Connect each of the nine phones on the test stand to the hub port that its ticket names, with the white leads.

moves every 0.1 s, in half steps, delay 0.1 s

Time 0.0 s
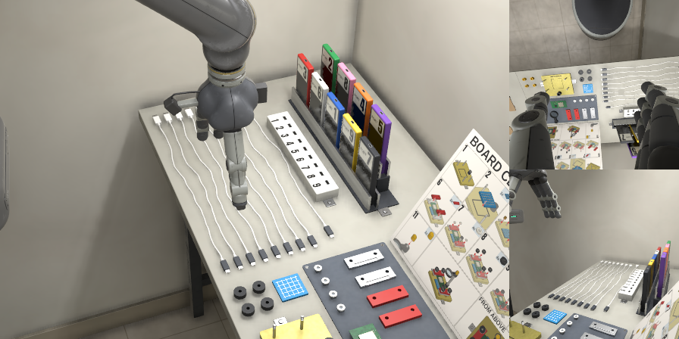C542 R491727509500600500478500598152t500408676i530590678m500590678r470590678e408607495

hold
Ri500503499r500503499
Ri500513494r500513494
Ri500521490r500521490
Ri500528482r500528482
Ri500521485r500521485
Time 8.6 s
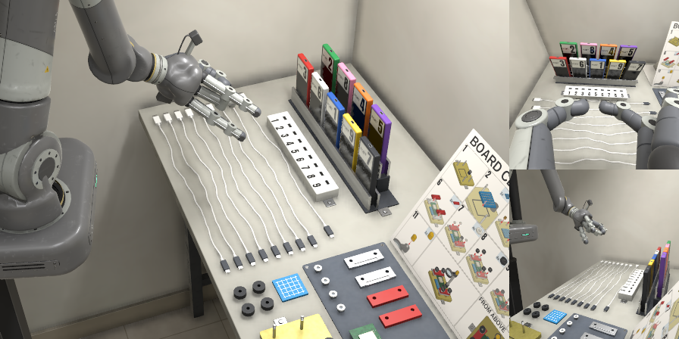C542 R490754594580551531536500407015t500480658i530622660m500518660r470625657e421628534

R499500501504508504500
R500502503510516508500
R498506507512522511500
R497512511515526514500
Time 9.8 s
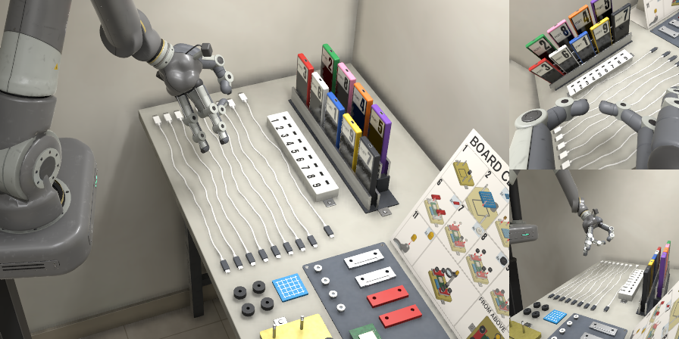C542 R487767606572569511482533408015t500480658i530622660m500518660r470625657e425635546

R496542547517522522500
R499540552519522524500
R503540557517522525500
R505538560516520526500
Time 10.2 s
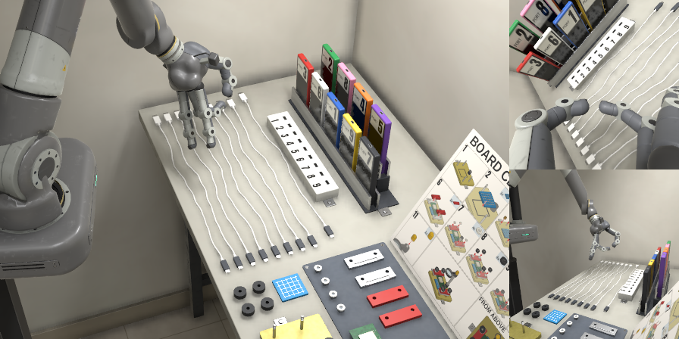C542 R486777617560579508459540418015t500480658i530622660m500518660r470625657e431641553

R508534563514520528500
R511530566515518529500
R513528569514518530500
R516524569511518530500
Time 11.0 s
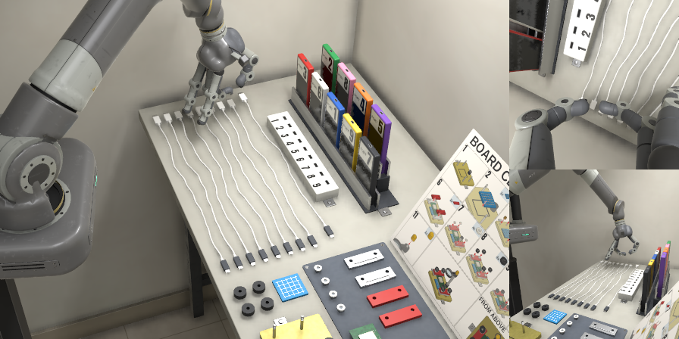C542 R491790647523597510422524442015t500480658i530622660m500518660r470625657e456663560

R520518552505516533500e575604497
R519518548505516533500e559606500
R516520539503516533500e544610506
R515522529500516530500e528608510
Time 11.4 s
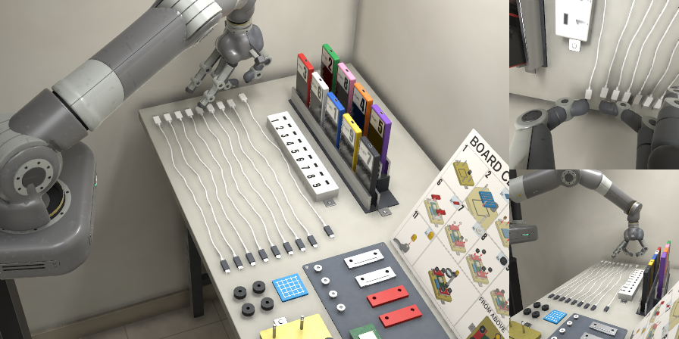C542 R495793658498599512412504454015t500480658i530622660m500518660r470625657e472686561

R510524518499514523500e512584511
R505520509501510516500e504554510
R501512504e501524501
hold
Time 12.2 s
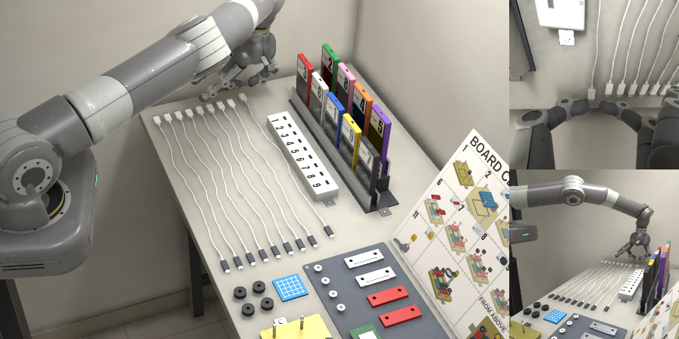C542 R497799662484598512408490462015t500480658i530622660m500518660r470625657e475706563

R508564488e516556488
R504536496e507536493
R499516499
hold
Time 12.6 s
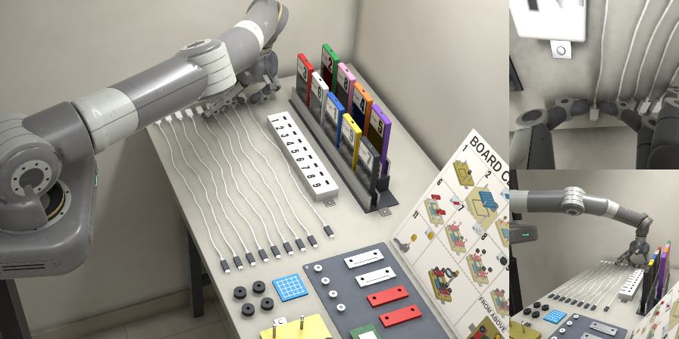C542 R498811659484598512408489463015t500480657i530622660m500518660r470625657e479717561

hold
hold
Rt500504501i500503497m500496501
hold
Rt500504500m500495500
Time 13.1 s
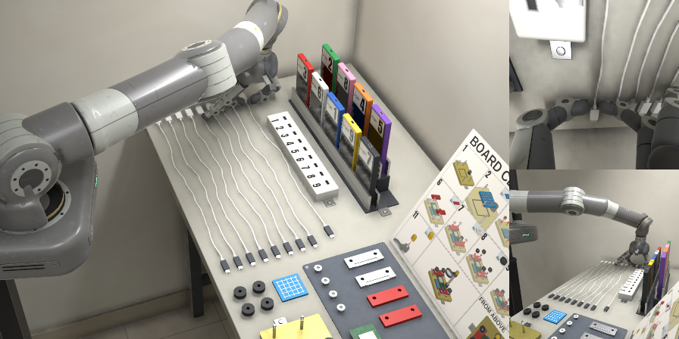C542 R498811659484598512408490463012t500482658i530621660m500517660r470625657e479717560

Rt500504500m500494499
Rt500503500m500494499
Rt500503500m500495500
Rt500503500m500496500
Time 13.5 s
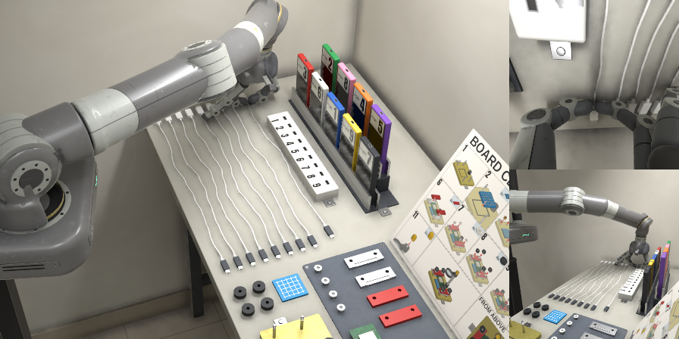C542 R498811659484598512408490463001t500486658i530621660m500510660r470625657e479717560

Rt500504500
Rt500501500
Rt500506496i500502498m500488493r500497503
Rt500513491i500499501m500476484r500493506
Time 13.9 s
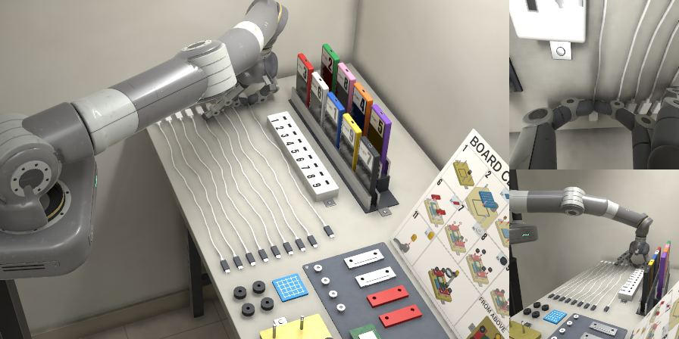C542 R498811659484598512408490463000t500488658i530621660m500509661r470625657e479717560

Rt500519486i500495504m500469475
Rt500516489i500492506m500473480r500492506
Rt500514491i500490507m500478484r500492506
Rt500510494i500492506m500482489r500492506
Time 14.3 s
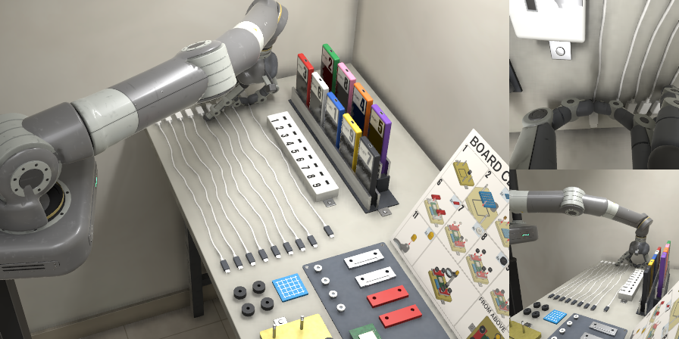C542 R498811659484598512408490463000t500488657i530614666m500507660r470617664e479717560

Rt500509495i500507494m500484490r500507495
Ri500514489r500513489
Ri500508493
Ri500507494
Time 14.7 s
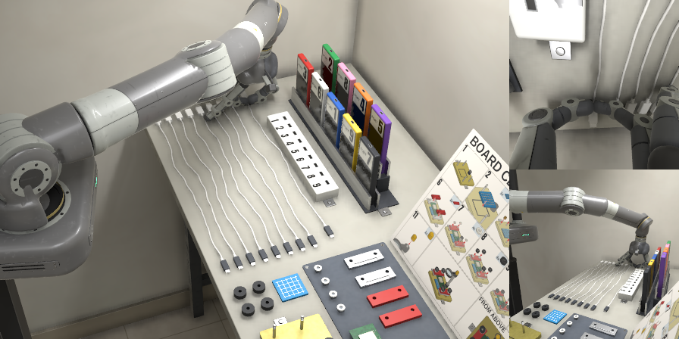C542 R498811659484598512408490463000t500488658i530617663m500507660r470621661e479717560

Ri500507493r500506494
Ri500507494r500506494
R500500500
hold
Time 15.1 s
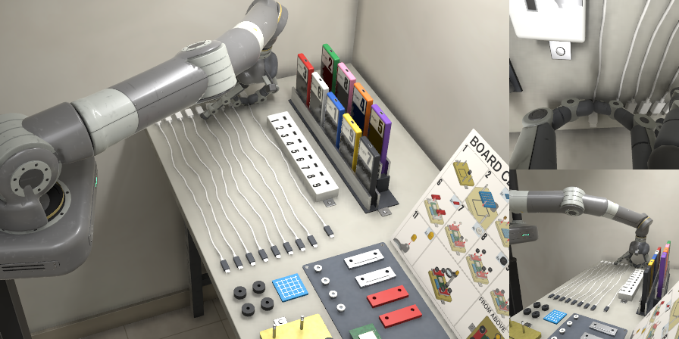C542 R498811659484598512408490463000t500488658i530627655m500507660r470622659e479717560

hold
hold
R492482497499498496500
R486466494498494491500
R486458488497488481500
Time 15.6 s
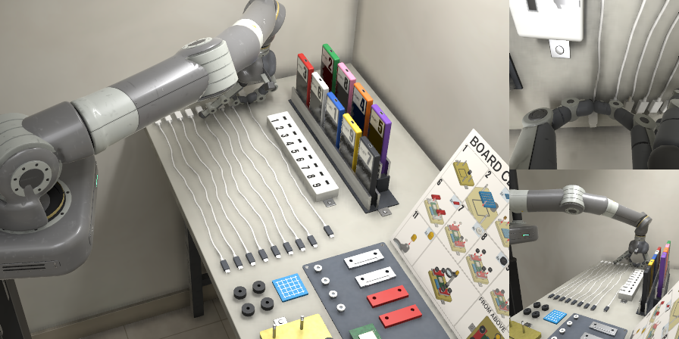C542 R497808659486598511408491462000t500488658i530627655m500507660r470622659e479715560

R488460487494482473500
R491460481494480470500
R494460476493482468500
R500460467490482468500
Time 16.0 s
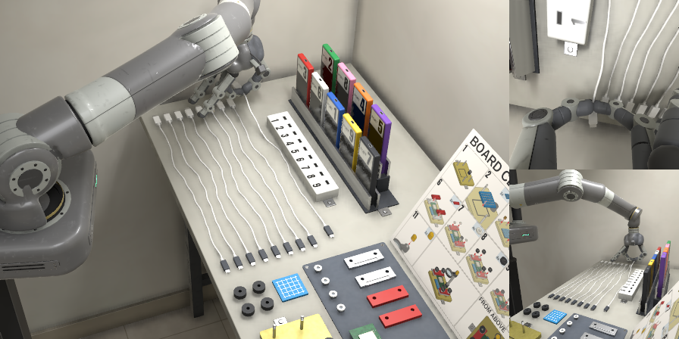C542 R495800655505600507414508450000t500488658i530627655m500507660r470622659e479701557

R503462465490482468500
R508464458490482468500e492442483
R511464450489482470500
R517466444487484471500
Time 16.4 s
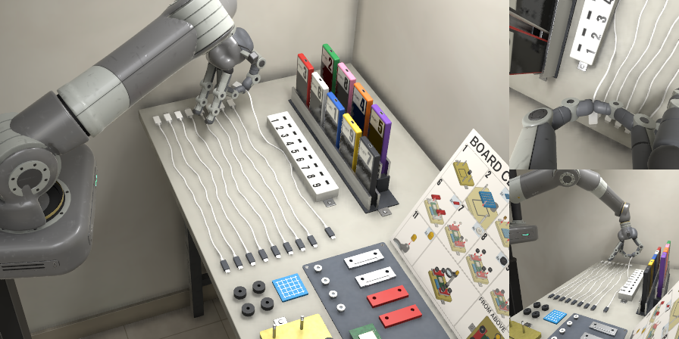C542 R497791646529596503426525437000t500488658i530627655m500507660r470622659e477687554

R519470440487484471500
R522474437486484470500
R528476432486484470500
R531480429486482470500e490458477
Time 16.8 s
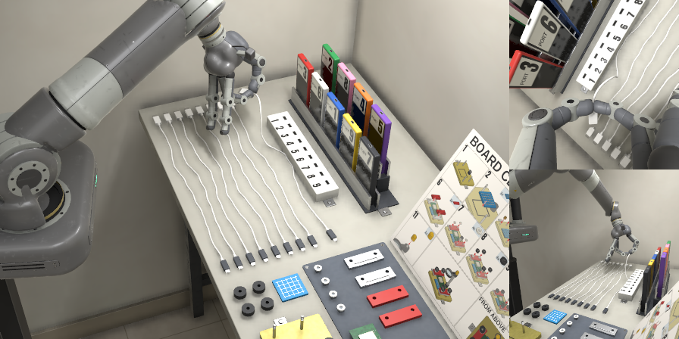C542 R502785633550586500442534426000t500488658i530627655m500507660r470622659e474674550

R534482427485482471500e493466477
R536486424483484472500e490470480
R538488425485484471500e491474481
R539492427485484471500e497480484
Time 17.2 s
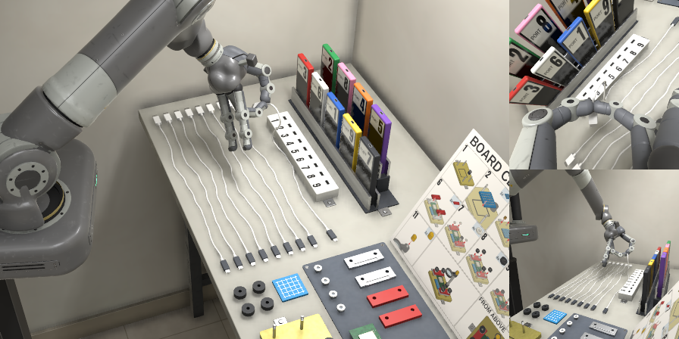C542 R510781616568573499461536415000t500488658i530627655m500507660r470622659e472665544

R541496426483482472500e499486487
R542500427482482471500e502494487
R545502430482482471500e508502490
R546504434482482474500e512508492
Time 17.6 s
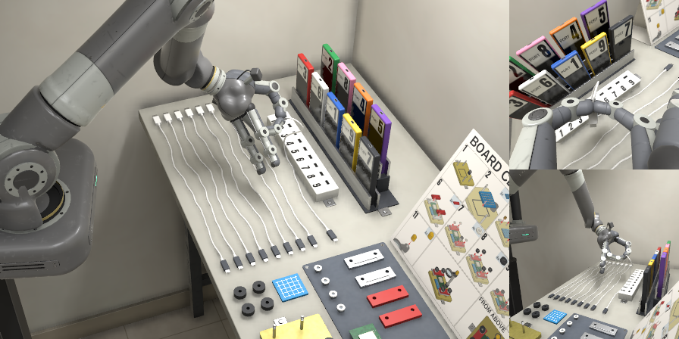C542 R520780600583556502482530406000t500488658i530627655m500507660r470622659e472662540

R546508437482482474500e516516494
R545512443483482472500
R546516450483482472500
R546518456483480475500
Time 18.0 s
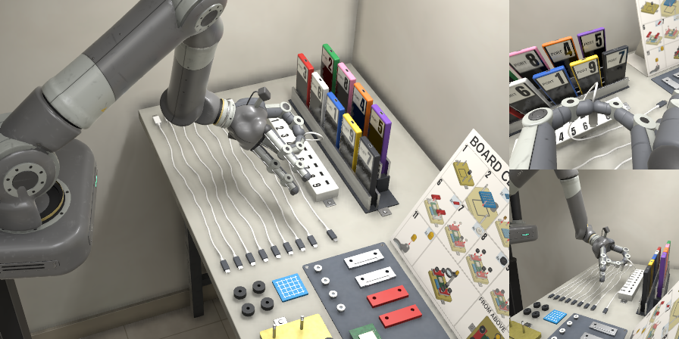C542 R530781587592539509501519402000t500488658i530627655m500507660r470622659e475665538

R546520461483480475500
R544522471482480474500
R542526481483480475500
R539526492490486482500
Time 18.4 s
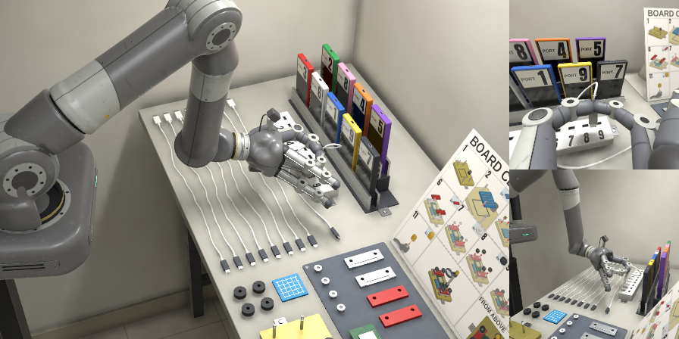C542 R540785580595523519519503402000t500488658i530627655m500507660r470622659e481674538

R531524499495494491500
R517514501
hold
hold
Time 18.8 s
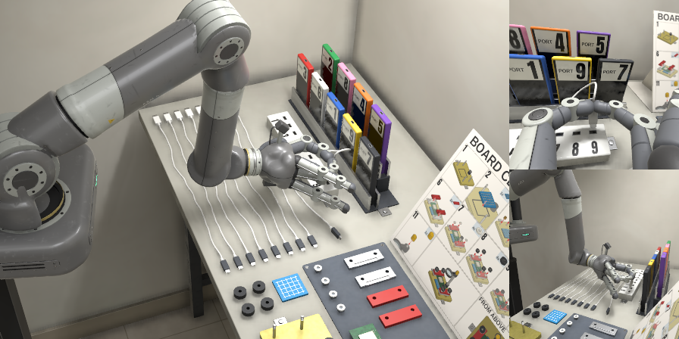C542 R546790580596517523524498403000t500488658i530627655m500507660r470622659e485682539

hold
R499512499
R497522497501498499500
R499520499
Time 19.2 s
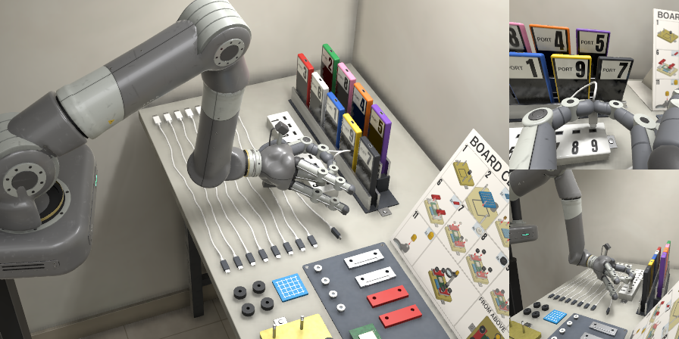C542 R546791579596517523524498403000t500488658i530627655m500507660r470622659e485683539

R501512499
R501506501
R500506500
R500508500
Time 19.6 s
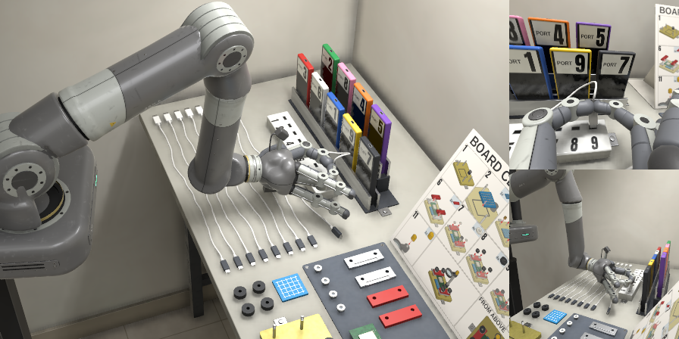C542 R546793579596517524525498403000t500488658i530627655m500507660r470622659e486686540

R499510499
R493512495
R486516491
R484522488
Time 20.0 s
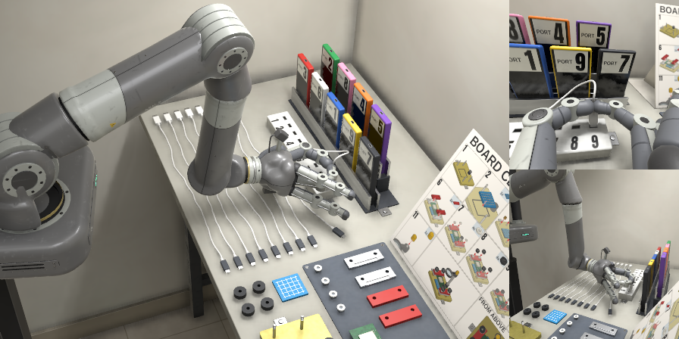C542 R546794579596516524525499403000t500488658i530627655m500507661r470622659e486687540

R481528485
R485530486
R491526490
hold
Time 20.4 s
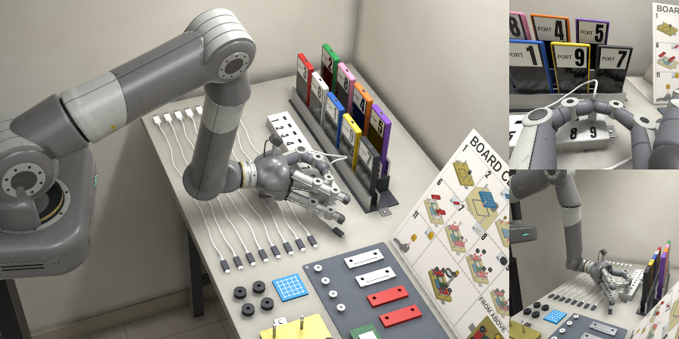C542 R543796578596515525525499403000t500487659i530627655m500507661r470622659e487689540

hold
hold
R497510497t500494499i500498502m500510499r500504496
R501498501t500491499m500513498
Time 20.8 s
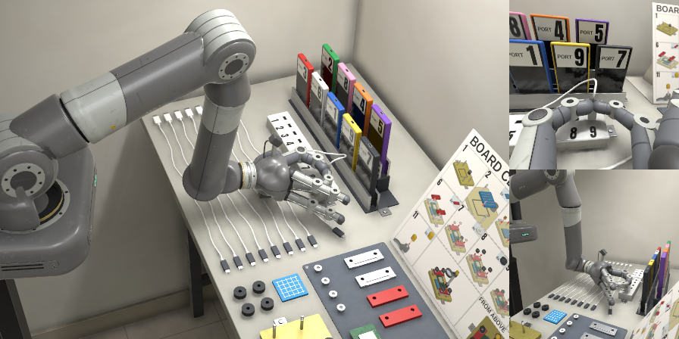C542 R543796578596515525525499403000t500487659i530627655m500507661r470622659e487690540

R501496501t500490499m500515498
Rt500491500m500508501
R499498499t500498500m500501501
R497498500t500501500m500498501
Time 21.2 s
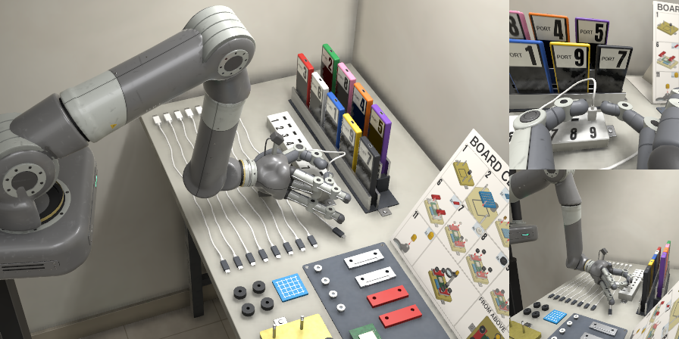C542 R543795578596517524525499403020t500478658i530625657m500521659r470622659e487688540

hold
Rt500502500
R499500499m500499500
hold
R497500500
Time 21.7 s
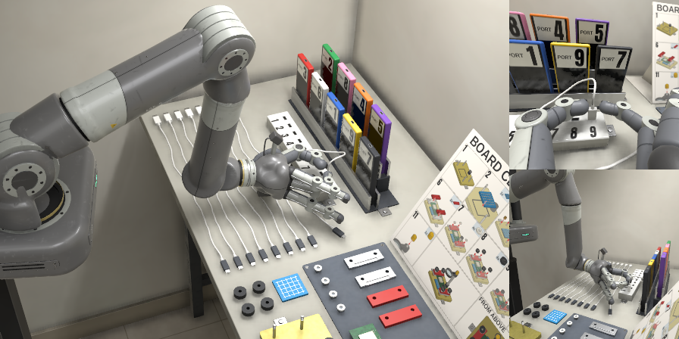C542 R543795578596517524525498403015t500480658i530625657m500518660r470622659e487688540

R479494500500500503500
R457488501503502506500
R451484509506510516500
R455484522507514526500
